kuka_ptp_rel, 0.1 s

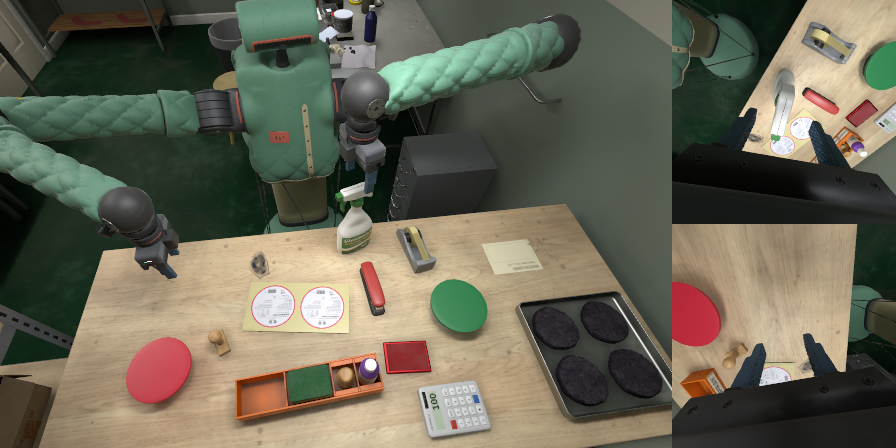R joints 136 63 -122 124 -69 88 -37, 600 -329 1070, 0 0 -100, -100 -2 0, 53. L joints 137 47 -104 124 -53 91 3, 524 138 1206, 0 1 -100, 94 33 0, 74. Torso joints 556. Base. Camera 1043 -2 1771, -57 9 -82, 17 99 0

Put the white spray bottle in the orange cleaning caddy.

L: PTP_REL {A1 -0.57, A2 0.44, A3 0.05, A4 0.71, A5 -0.47, A6 -0.65, A7 -0.21}
L: GRIP(61.6)
